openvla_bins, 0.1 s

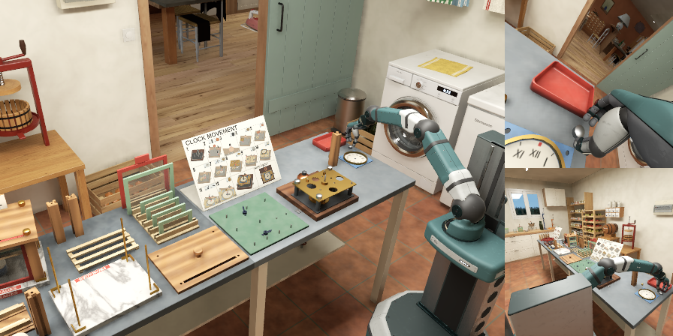R 500 -133 2401, -3 85 53, -38 -50 78, 33, tips 15 23 124, 21 71 125, 4 71 125. Base. Camera 1186, 3 -85 -53

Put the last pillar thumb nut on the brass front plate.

127 131 132 128 128 128 81 128 125 128 128 130 128 129 129 128 128 128 128
